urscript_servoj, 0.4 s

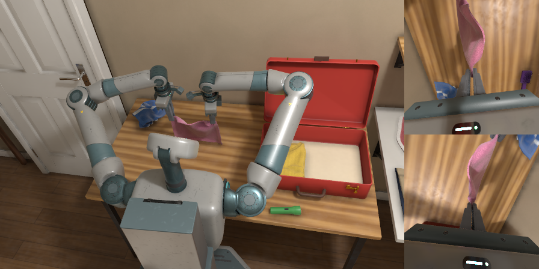R joints 123 25 -98 114 109 -80 -10, 522 -46 979, 18 6 -98, 98 10 19, 3. L joints 113 37 -88 113 107 -95 -17, 537 148 979, 12 -1 -99, -99 8 -12, 9. Torso joints 524. Base. Camera -574 -287 2050, 67 18 -72, 15 -98 -11
servoj([2.1437, 0.4431, -1.7182, 1.9844, 1.9030, -1.3951, -0.1795]) # right
rq_move(248) # right
servoj([1.9802, 0.6393, -1.5383, 1.9685, 1.8659, -1.6616, -0.2993]) # left
rq_move(238) # left
set_torso([0.524])
set_base([0.000, 0.000, 0.0000])

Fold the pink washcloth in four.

servoj([2.2617, 0.3974, -1.7009, 1.9878, 2.0648, -1.4735, 0.0318]) # right
rq_move(252) # right
servoj([2.0679, 0.6597, -1.4812, 2.0538, 1.9667, -1.6960, -0.2128]) # left
rq_move(239) # left
set_torso([0.522])
set_base([0.000, 0.000, 0.0003])
